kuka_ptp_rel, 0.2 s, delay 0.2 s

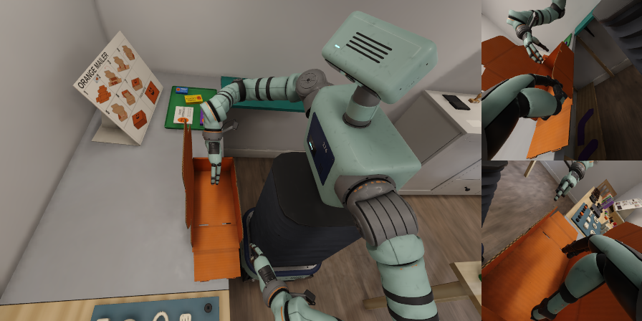R joints 61 44 -43 116 107 -87 7, 422 -33 866, 0 1 -100, -2 100 1, 81, tips 13 -13 102, 18 90 104, 3 90 105. L joints -19 53 15 133 118 -71 -36, 303 263 808, 12 -29 -95, -36 88 -32, 0, tips 27 -66 79, 24 -92 102, 5 -33 53. Torso joints 175. Base. Camera 454 410 1486, -16 -61 -78, -99 7 14

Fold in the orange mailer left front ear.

R: PTP_REL {A1 -3.98, A2 -2.20, A3 -1.30, A4 -3.46, A5 -4.53, A6 2.88, A7 -5.35}
R: SET_thumb({thumb_x 0.0, thumb_y -1.9, thumb_z -0.8})
R: SET_index({index_x 0.0, index_y 1.1, index_z -0.5})
L: PTP_REL {A1 -1.92, A2 -3.76, A3 -1.23, A4 0.51, A5 -3.97, A6 2.08, A7 -0.97}
